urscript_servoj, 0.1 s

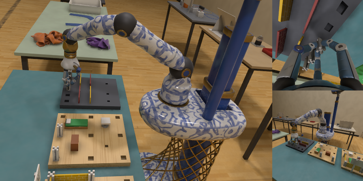R joints -6 54 -44 82 40 60 -45, 572 -186 46, 0 0 -100, 100 0 0, 16, tips 0 -9 147, 18 10 147, -16 9 146. Torso joints 498. Base. Camera 497 920 692, -22 -83 -51, -98 17 15
servoj([-0.1121, 0.9382, -0.7618, 1.4305, 0.6997, 1.0531, -0.7926])
rq_move(226)
set_thumb([0.000, -0.009, 0.147])
set_index([0.018, 0.010, 0.147])
set_middle([-0.016, 0.009, 0.146])
set_torso([0.498])
set_base([0.000, 0.000, 0.0000])

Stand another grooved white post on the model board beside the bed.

rq_move(231)
set_thumb([0.000, -0.005, 0.147])
